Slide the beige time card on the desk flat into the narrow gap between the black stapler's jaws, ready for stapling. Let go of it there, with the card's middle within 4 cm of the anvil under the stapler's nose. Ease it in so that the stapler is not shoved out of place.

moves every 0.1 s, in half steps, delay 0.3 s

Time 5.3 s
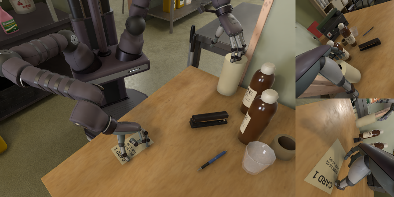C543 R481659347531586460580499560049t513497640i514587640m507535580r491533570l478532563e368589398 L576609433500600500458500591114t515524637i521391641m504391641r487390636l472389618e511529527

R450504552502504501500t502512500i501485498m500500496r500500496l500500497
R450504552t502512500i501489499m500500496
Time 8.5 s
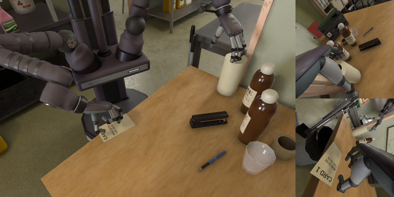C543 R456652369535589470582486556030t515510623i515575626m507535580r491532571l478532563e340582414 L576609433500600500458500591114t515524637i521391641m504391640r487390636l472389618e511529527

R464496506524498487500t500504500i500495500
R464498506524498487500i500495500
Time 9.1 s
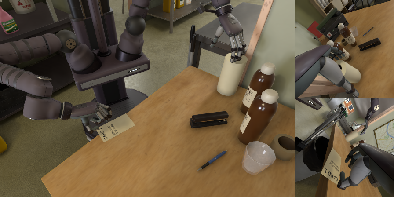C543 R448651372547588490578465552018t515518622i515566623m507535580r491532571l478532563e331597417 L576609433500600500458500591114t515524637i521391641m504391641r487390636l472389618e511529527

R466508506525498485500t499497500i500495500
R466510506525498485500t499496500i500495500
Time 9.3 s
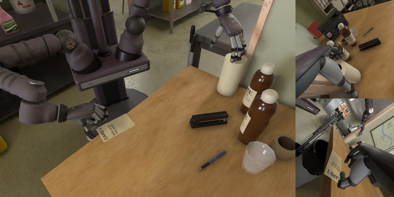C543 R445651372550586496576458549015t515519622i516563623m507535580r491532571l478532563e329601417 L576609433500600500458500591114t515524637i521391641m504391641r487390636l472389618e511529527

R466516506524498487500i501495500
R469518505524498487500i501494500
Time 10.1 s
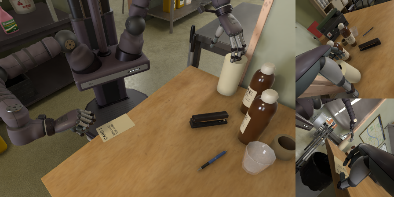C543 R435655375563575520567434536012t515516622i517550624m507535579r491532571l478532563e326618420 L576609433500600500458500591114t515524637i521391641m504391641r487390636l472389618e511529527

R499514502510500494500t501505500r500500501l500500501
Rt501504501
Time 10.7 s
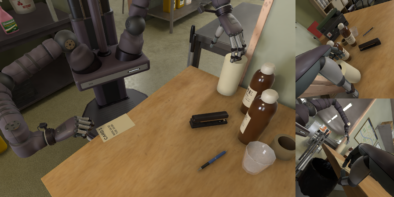C543 R434660375569566530560425526000t516526622i518546623m507534580r491532570l478532563e328628421 L576609433500600500458500591114t515524637i521391641m504391641r487390636l472389618e511529527

Rt493495506m500501500
Rt493493507
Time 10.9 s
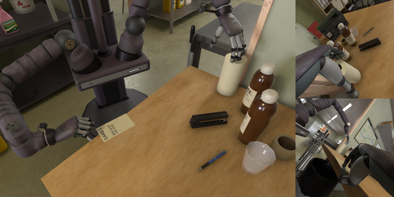C543 R434660375569566530560425526000t517528622i518546623m507534580r491532570l478532563e328629421 L576609433500600500458500591114t515524637i521391641m504391640r487390636l472389618e511529527

Rt494493506
Rt498496505
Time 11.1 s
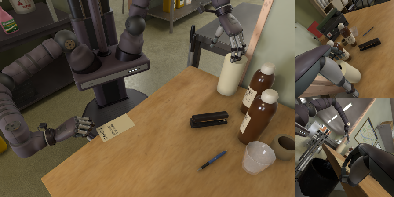C543 R434660375569566530560425526000t517532622i518546623m507535580r491532570l478532563e328629421 L576609433500600500458500591114t515524637i521391641m504391641r487390636l472389618e511529527

hold
Rt499498503
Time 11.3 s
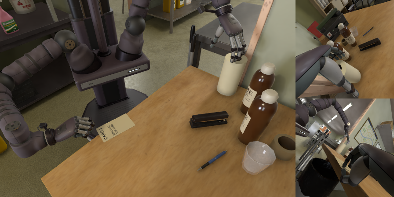C543 R434660375569566530560425526000t512527627i518546623m507535579r491532570l478532563e328629421 L576609433500600500458500591114t515524637i521391641m504391641r487390636l472389618e511529527

Rt499498502
Rt499498502
hold
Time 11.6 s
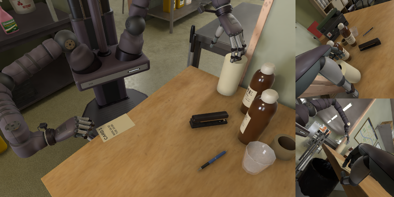C543 R434660375569566530560425526005t508520634i518546623m507535579r491532570l478532563e328629420 L576609433500600500458500591114t515524637i521391641m504391641r487390636l472389618e511529527

Rt499499502
Rt499499502
Rt500498501
Rt500498501
Rt500498501
R503498502t502498500
R512500503t501498500
R523502504t501497500
R530504504t500496500
R533506503t500496500
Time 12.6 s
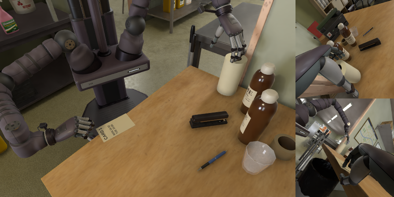C543 R434660375569566530560425526008t508517636i518546623m507535579r491532570l478532563e328629420 L576609433500600500458500591114t515524637i521391641m504391641r487390636l472389618e511529527

R528506503
R524506503
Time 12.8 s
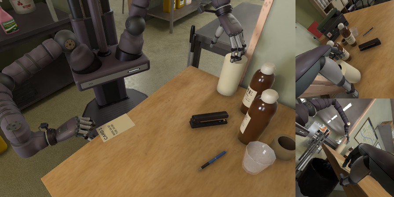C543 R436661375569566530560425526010t509516636i518546623m507535579r491532570l478532563e328629420 L576609433500600500458500591114t515524637i521391641m504391641r487390636l472389618e511529527

hold
Rt500501500
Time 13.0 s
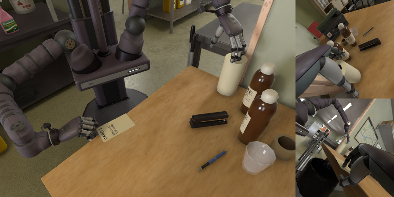C543 R438661375569566530560425526012t509513636i518546623m507535579r491532570l478532563e330629419 L576609433500600500458500591114t515524637i521391641m504391641r487390636l472389618e511529527

hold
hold
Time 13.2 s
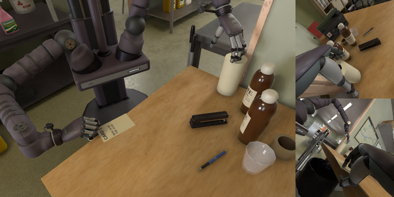C543 R440662376569566530560425526013t509512636i518546623m507535579r491532570l478532563e331629418 L576609433500600500458500591114t515524637i521391641m504391641r487390636l472389618e511529527

Rt501506501
Rt502509501
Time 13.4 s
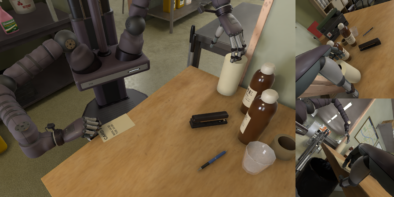C543 R441662376569566530560425526013t509513636i518546623m507535579r491532570l478532563e331630418 L576609433500600500458500591114t515524637i521391641m504391641r487390636l472389618e511529527

Rt502509501
Rt502509500
Rt501509500
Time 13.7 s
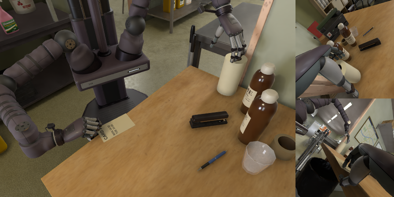C543 R441662376569566530560425526010t509516637i518546623m507535579r491532570l478532563e331630418 L576609433500600500458500591114t515524637i521391641m504391641r487390636l472389618e511529527

Rt501509500
Rt501509499
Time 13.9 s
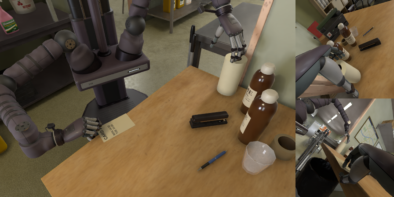C543 R441662376569566530560425526004t511522637i518546623m507535579r491532570l478532563e331630418 L576609433500600500458500591114t515524637i521391641m504391641r487390636l472389618e511529527

Rt501509499
Rt501510498
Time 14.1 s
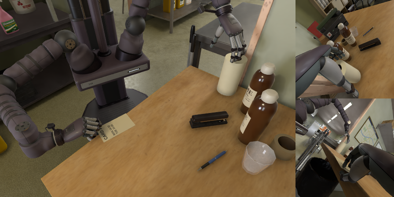C543 R441662376569566530560425526000t511528637i518546623m507535579r491532570l478532563e331630418 L576609433500600500458500591114t515524637i521391641m504391641r487390636l472389618e511529527

Rt502510498
Rt502510497
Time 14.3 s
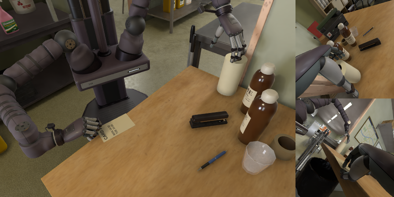C543 R441662376569566530560425526000t512533637i518546623m507535579r491532570l478532563e331630418 L576609433500600500458500591114t515524637i521391641m504391641r487390636l472389618e511529527

Rt502510497
hold
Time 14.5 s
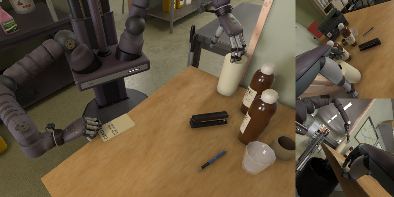C543 R441662376569566530560425526000t513538636i518547623m507535579r491532570l478532563e331630418 L576609433500600500458500591114t515524637i521391641m504391641r487390636l472389618e511529527

Rt501508497
R501494503
R501484503
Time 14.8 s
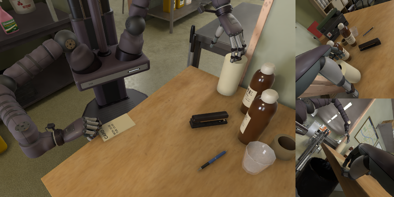C543 R441662376569566530560425526000t513540636i517548623m507535580r491532570l478532563e331630418 L576609433500600500458500591114t515524637i521391641m504391641r487390636l472389618e511529527

R499474502
R499464502
R510462506
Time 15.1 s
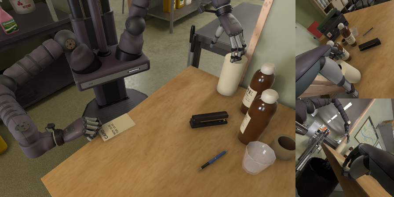C543 R441662376569566530560425526000t513540636i517548623m507535580r491532570l478532563e331630418 L576609433500600500458500591114t515524637i521391641m504391641r487390636l472389618e511529527

R527464516
R555472533
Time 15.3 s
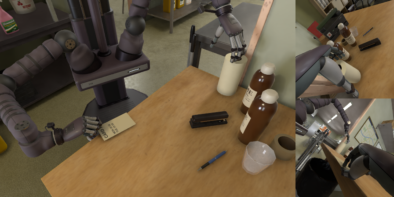C543 R441661376569566530560425526000t513540636i517548623m507535580r491532570l478532563e331629418 L576609433500600500458500591114t515524637i521391641m504391640r487390636l472389618e511529527

R583476552
R604482567500504500500
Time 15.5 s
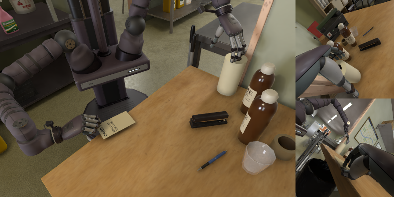C543 R441658376569566530560425526000t513540636i517548623m507535580r491532570l478532563e330627418 L576609433500600500458500591114t515524637i521391641m504391641r487390636l472389618e511529527

R616486574500512500500
R619488578500524500500
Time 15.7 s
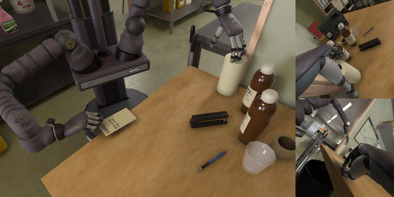C543 R445655377569566530560425526000t513540636i517548623m507535580r491532570l478532563e331626417 L576609433500600500458500591114t515524637i521391641m504391641r487390636l472389618e511529527

R621492579500536500500
R621492579500544500500
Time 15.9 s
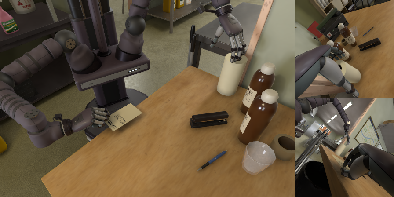C543 R453654382569566530561425526000t513540636i517548623m507535580r491532570l478532563e332624415 L576609433500600500458500591114t515524637i521391641m504391641r487390636l472389618e511529527

R622494580500550500500
R622494580500552500500
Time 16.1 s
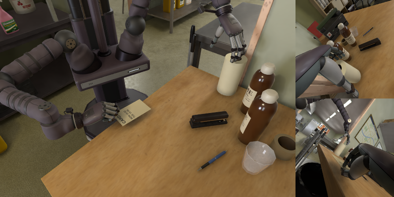C543 R463653388570566527562425523000t513540636i517548623m507535580r491532570l478532563e334623414 L576609433500600500458500591114t515524637i521391641m504391641r487390636l472389618e511529527

R621496579500554500500
R621498579500554500500
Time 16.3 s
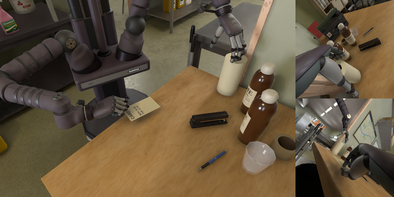C543 R473652394572566519564425516000t513540636i517548623m507535580r491532570l478532563e334620413 L576609433500600500458500591114t515524637i521391641m504391641r487390636l472389618e511529527

R620500576499554502500
R622502573501554503500
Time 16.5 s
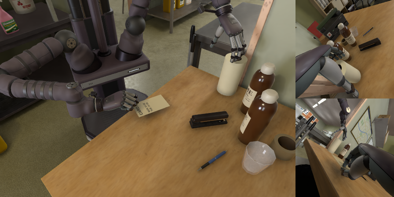C543 R483652399574566509566425506000t513540636i517548623m507535580r491532570l478532563e338615410 L576609433500600500458500591114t515524637i521391641m504391641r487390636l472389618e511529527

R623502571500554504500e707510437
R626504570500552504500e725540455
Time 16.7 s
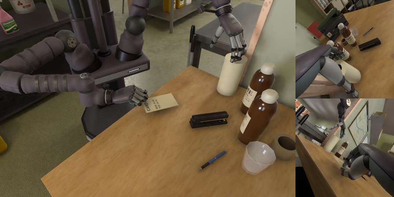C543 R493652405575566499566425496000t513540636i517548623m507535580r491532570l478532563e346609404 L576609433500600500458500591114t515524637i521391641m504391640r487390636l472389618e511529527

R628504570500552504500e739558478
R630506566500552504500e746564505
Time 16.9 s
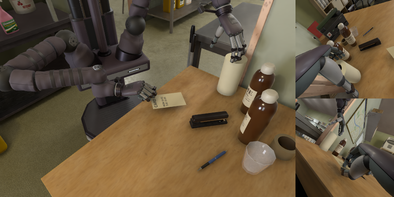C543 R503652410574567488565425487000t513540636i517548623m507535580r491532570l478532563e360606398 L576609433500600500458500591114t515524637i521391641m504391640r487390636l472389618e511529527

R633506563500554504500e749564535
R629508554500554504500e735554559
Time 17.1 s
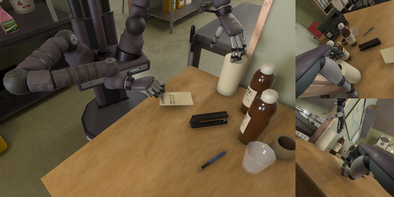C543 R513652415571567478563426477000t513540636i517548623m507535580r491532570l478532563e377609393 L576609433500600500458500591114t515524637i521391641m504391640r487390636l472389618e511529527

R617508542501554503500e710546577
R596508527501548503500e668530577
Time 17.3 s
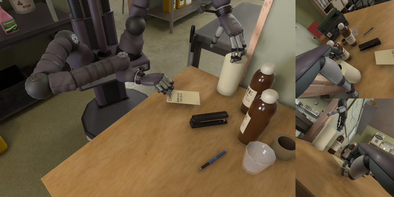C543 R523652419566568469560427468000t513540636i517548623m507535580r491532570l478532563e396614392 L576609433500600500458500591114t515524637i521391641m504391641r487390636l472389618e511530527

R573506514499540502500e625520568
R549504504499530502500e583516552
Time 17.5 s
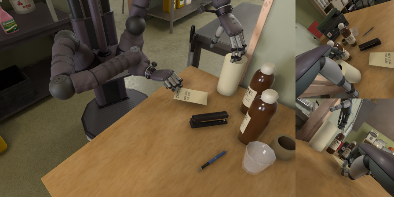C543 R534653423560569459555427460000t513540636i517548623m507535580r491532570l478532563e415618396 L576609433500600500458500591114t515524637i521391641m504391640r487390636l472389618e511529527

R526502499e544508528
hold
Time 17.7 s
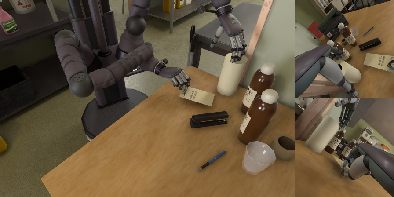C543 R542654425554569452550428452000t513540636i517548623m507535580r491532570l478532563e430621402 L576609433500600500458500591114t515524637i521391641m504391641r487390636l472389618e511529527

hold
hold
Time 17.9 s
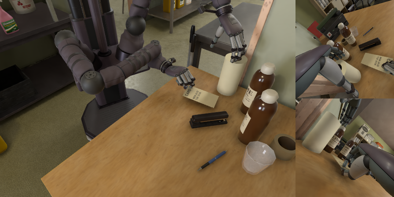C543 R547654425548569447545428447000t513540636i517548623m507535580r491532570l478532563e438622407 L576609433500600500458500591114t515524637i521391641m504391641r487390636l472389618e511529527

R499498502
R500498500
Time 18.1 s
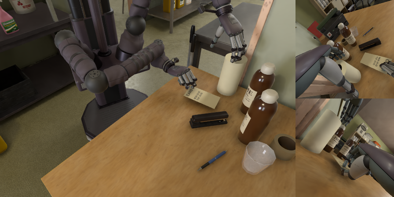C543 R548654425546570445544428446000t513540636i517548623m507535580r491532570l478532563e440623409 L576609433500600500458500591114t515524637i521391641m504391641r487390636l472389618e511529527

R502498497501500498500
R503498490502502497500
R506498482
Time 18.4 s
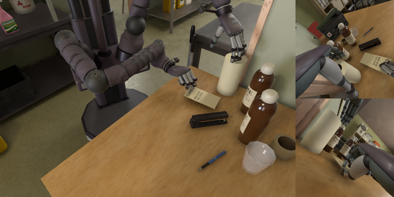C543 R548654425546570445544428446000t513540636i517548623m507535580r491532570l478532563e440623409 L576609433500600500458500591114t515524637i521391641m504391640r487390636l472389618e511529527

R507498476504504498500
R512500468503506499500
